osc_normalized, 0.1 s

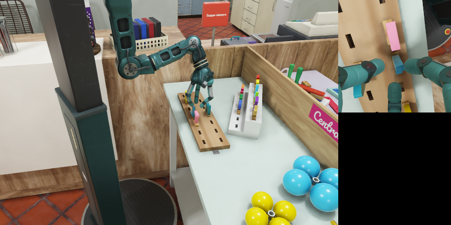R 319 -143 98, -18 -1 -98, -38 92 6, 29, tips 0 -23 152, 20 11 152, -20 11 152. Base. Camera -312 -825 677, 48 67 -56, 81 -58 -1

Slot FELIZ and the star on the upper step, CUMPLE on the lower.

[-0.010, 0.004, -0.039, 0.000, -0.001, 0.010, 0.60, 0.000, 0.000, 0.000, 0.000, 0.000, 0.000, 0.000, 0.000, 0.000, 0.000, 0.000, 0.000]
